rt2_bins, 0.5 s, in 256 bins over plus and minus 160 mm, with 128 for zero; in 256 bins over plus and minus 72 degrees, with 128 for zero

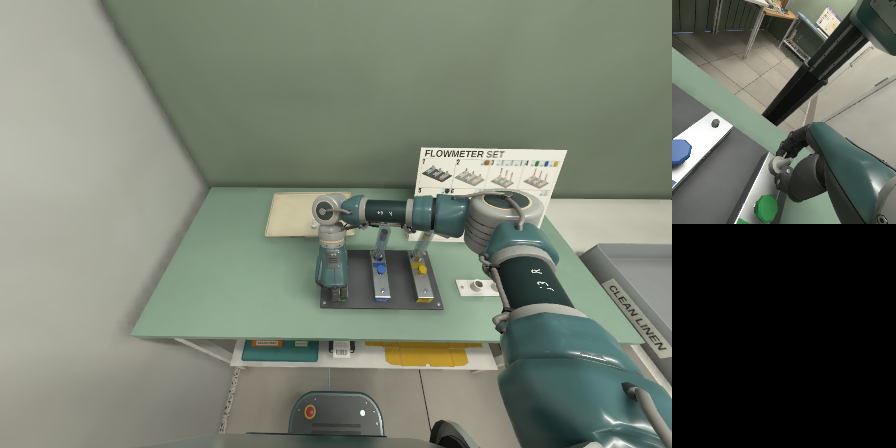R 385 -3 909, -1 -1 -100, -100 -3 1, 17, tips 11 33 123, 24 66 125, 6 64 125, -10 43 56, -22 42 51. Base. Camera 131 0 1478, 64 1 -77, 2 -100 0

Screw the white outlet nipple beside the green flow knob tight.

0 127 127 129 128 127 127 195 119 114 131 130 138 130 128 134 130 128 128 128 128 128 128 128 128 128
